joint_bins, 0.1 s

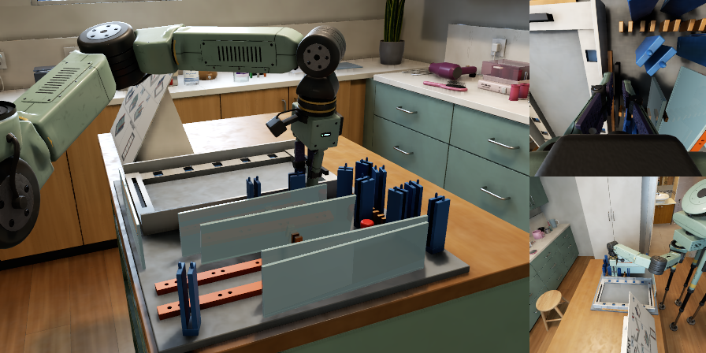R joints -40 109 87 99 78 96 142, 736 -60 65, 6 16 -99, -34 -92 -17, 15. Torso joints 618. Base. Camera 149 -623 405, 60 71 -37, 75 -66 -3

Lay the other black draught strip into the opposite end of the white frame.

127 127 129 129 129 127 128 32 128 128 128 128
